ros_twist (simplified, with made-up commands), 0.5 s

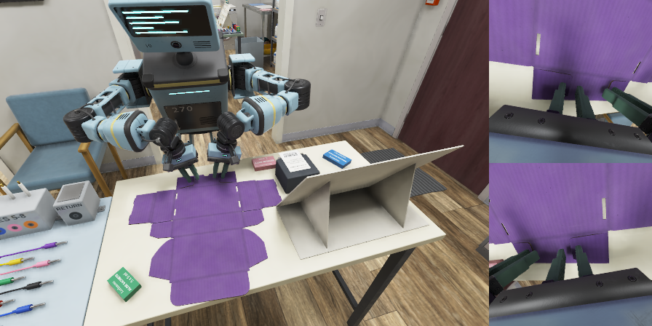R 519 -10 27, 0 28 -96, 1 -96 -28, 20. L 519 86 26, 0 -27 -96, 0 -96 27, 20. Base. Camera 1202 92 618, -77 10 -62, 15 99 -2

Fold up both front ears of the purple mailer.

right_twist: {linear: {x: -0.035, y: -0.047, z: -0.011}, angular: {x: 0.01, y: -0.01, z: 0.00}}
right_gripper: {position: 0.021}
left_twist: {linear: {x: -0.035, y: -0.049, z: -0.011}, angular: {x: 0.00, y: 0.00, z: 0.00}}
left_gripper: {position: 0.020}
cmd_vel: {linear: {x: 0.000, y: 0.000}, angular: {z: 0.000}}
